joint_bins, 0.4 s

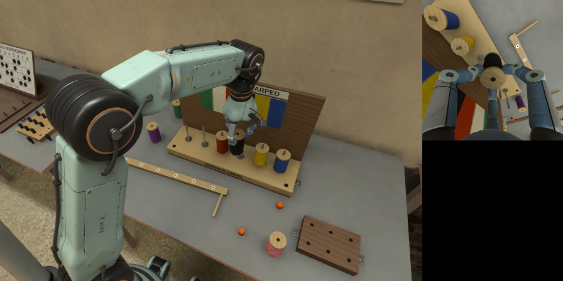R joints 18 9 87 3 75 -137, 442 -140 216, -1 0 -100, -47 88 1, 39, tips 0 -27 147, 24 14 146, -25 14 147. Torso joints 192. Base. Camera -34 -297 753, 59 31 -75, 42 -90 -4

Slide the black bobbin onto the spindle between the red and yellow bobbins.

113 144 93 124 146 141 44 128 128 128 128 128 128 128 128 128 128 128 128 128
